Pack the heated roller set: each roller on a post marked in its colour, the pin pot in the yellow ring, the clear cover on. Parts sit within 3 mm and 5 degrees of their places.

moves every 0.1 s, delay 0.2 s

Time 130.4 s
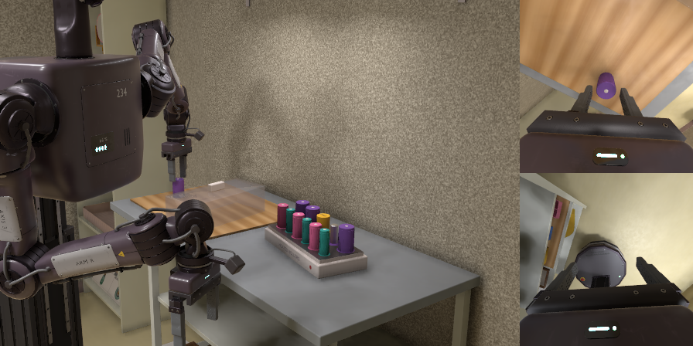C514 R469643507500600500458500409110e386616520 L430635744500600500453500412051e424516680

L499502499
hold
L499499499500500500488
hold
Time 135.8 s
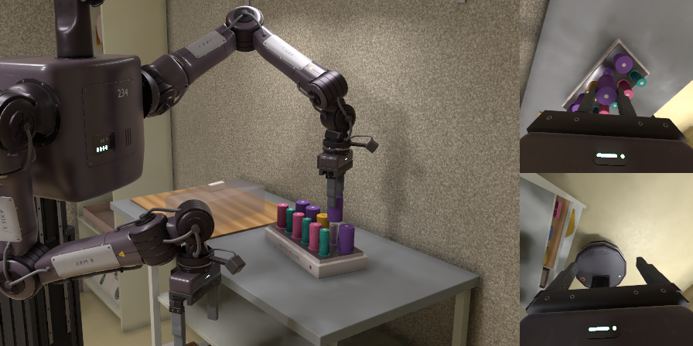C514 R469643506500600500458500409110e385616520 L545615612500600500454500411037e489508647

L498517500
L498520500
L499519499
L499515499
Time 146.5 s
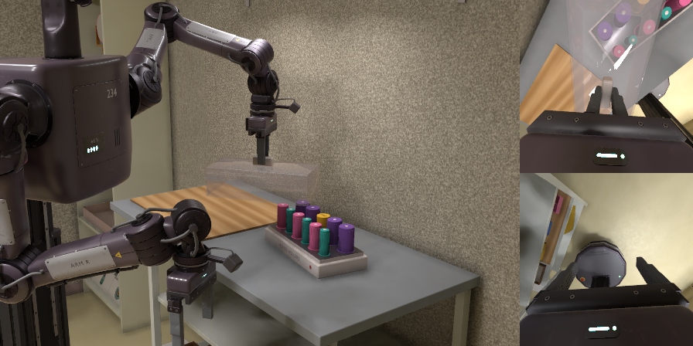C514 R468643507500600500464500407110e383616515 L504597651499600500462500407018e438504672

L526498471500518500500e534502489
L526498472500517500500e534499485
L526498471499517499500e532495480
L526498470499518499500
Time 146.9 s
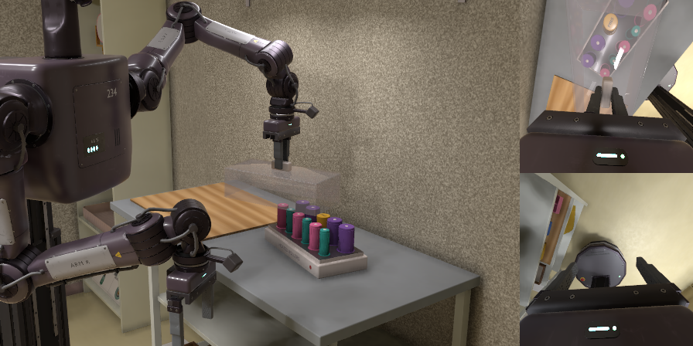C514 R467643507500600500464500407110e383616515 L516598639499600500438500421018e453503667

L524498471500518499500e529495476
L522498474500517499500e526497477
L518498479500517500500
L512498485500514500500
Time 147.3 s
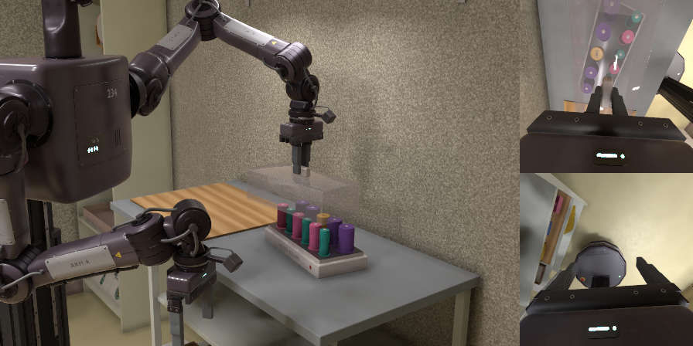C514 R468643507500600500464500407110e383616515 L528598627500600500420500441018e465501657

L507498491499510499500
L502498496500506499500
hold
L498498499500500500500
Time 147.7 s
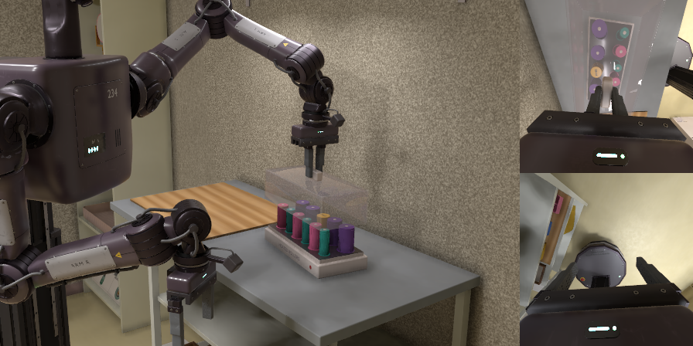C514 R468643507500600500464500407110e383616515 L533598621500600500410500457018e469499652

hold
L499499500
L498503500
L497510500
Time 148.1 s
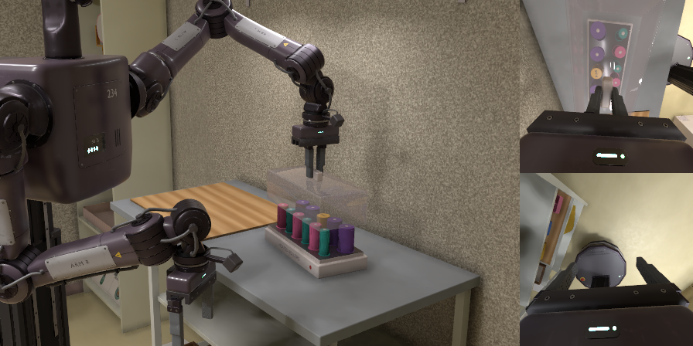C514 R468643507500600500464500407110e383616515 L533598621500600500409500458018e469499652

L498520501
L498527500
L499528499
L498525499
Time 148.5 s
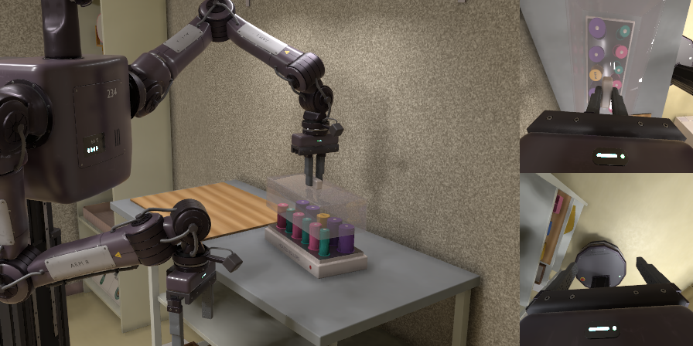C514 R467643507500600500464500407110e383616515 L533607622500600500409500458018e472503652

L498518500
L498511500
L498507499
L499505499
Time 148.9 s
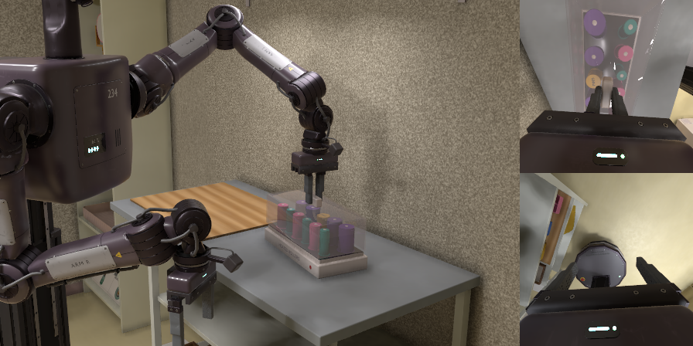C514 R468643507500600500464500407110e383616515 L533616621500600500409500458018e475507652

L499504500
L499503500
L498502499
hold
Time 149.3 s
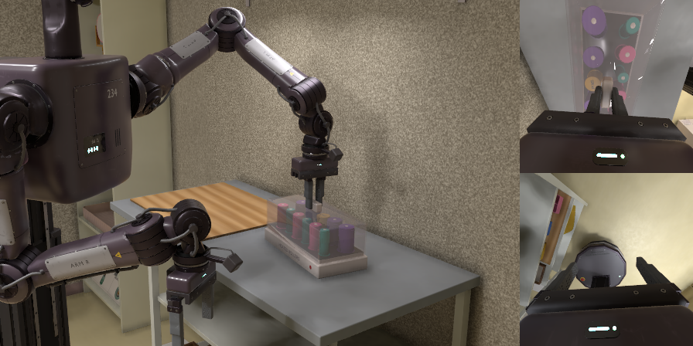C514 R468643507500600500464500407110e383616515 L533619621500600500409500458018e476508652

hold
L499498499
hold
hold
hold
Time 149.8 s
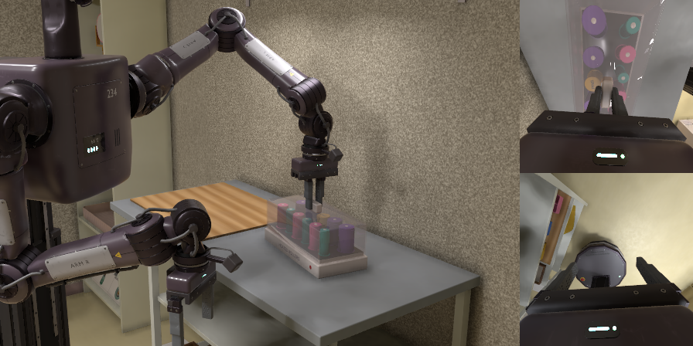C514 R468643507500600500464500407110e383616515 L533619621500600500409500458018e476508651

hold
hold
hold
hold
L498498500500500500516
L498499500
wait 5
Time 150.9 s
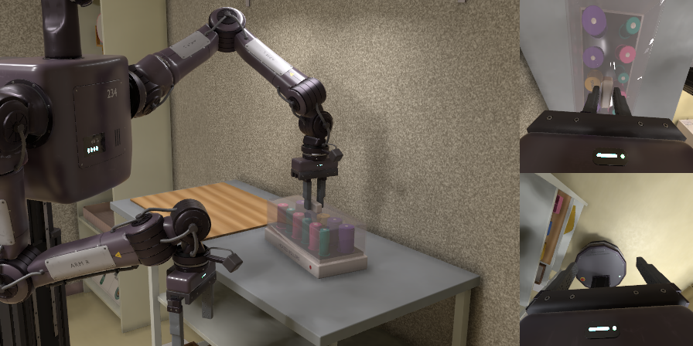C514 R467643507500600500464500407110e383616515 L533619621500600500409500458034e476508652

L499495499
L498490499500500500526
L497479498
L496466496
L492461488
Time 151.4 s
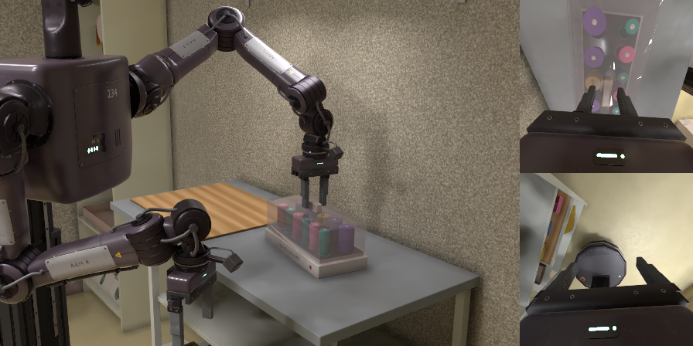C514 R468643507500600500464500407110e383616515 L533616621499600500409499458055e475506652

L487465479
L487474477
L490484483
L494492490
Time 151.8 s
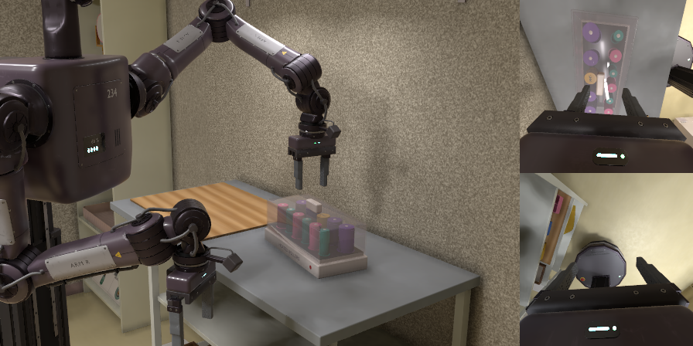C514 R467643507500600500464500407110e383616515 L529601615500600500409500458060e470500651

hold
hold
hold
hold
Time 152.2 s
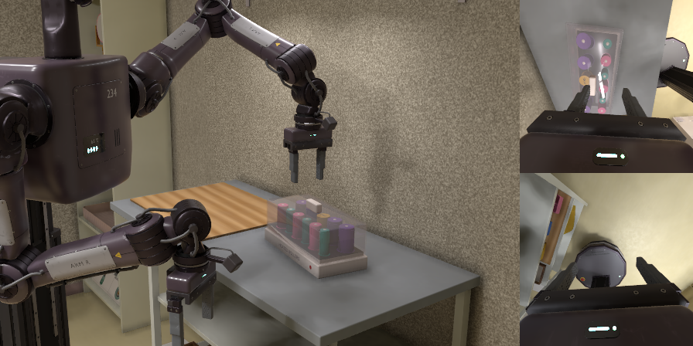C514 R468643507500600500464500407110e383616515 L528598611500600500409500458060e470499651

hold
hold
hold
hold
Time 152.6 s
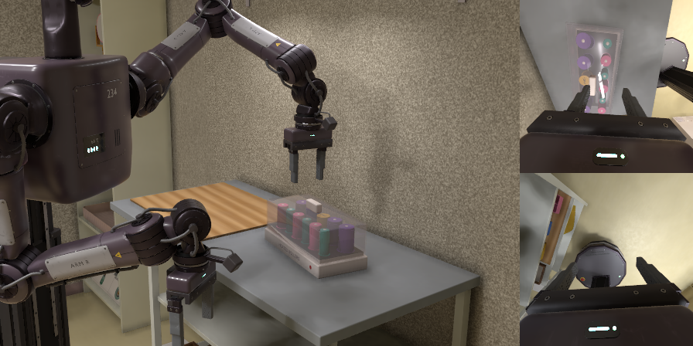C514 R468643507500600500464500407110e383616515 L528598611500600500409500458060e470499651

hold
hold
hold
hold
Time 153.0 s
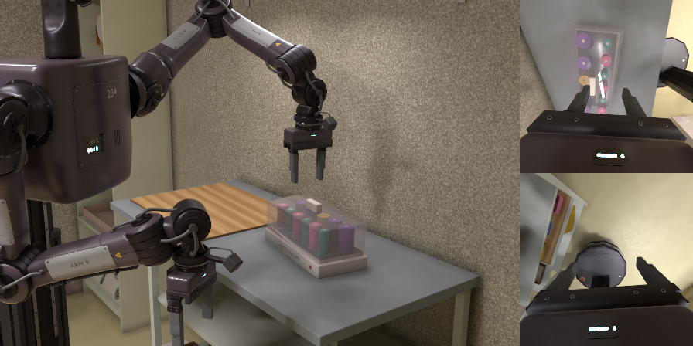C514 R468643507500600500464500407110e383616515 L528598612500600500409500458060e470499651

done
